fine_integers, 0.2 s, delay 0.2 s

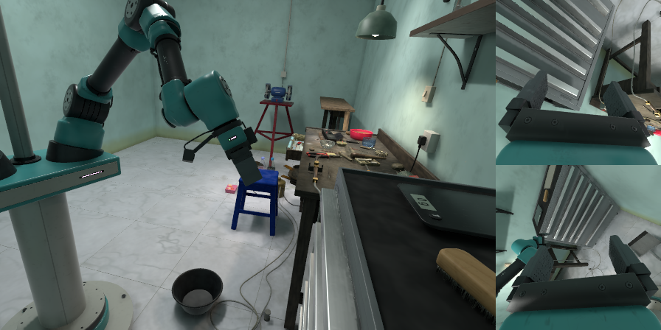R 439 -275 267, 90 8 -44, -24 -74 -63, 94. L 805 125 110, 52 10 -85, -57 78 -26, 94. Camera 1074 -344 329, -47 81 -34, 85 52 7
43913,-27518,26718,-22061,7849,-13285,9400,80501,12512,11031,-8888,24312,-1234,9400

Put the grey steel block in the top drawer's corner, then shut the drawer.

done
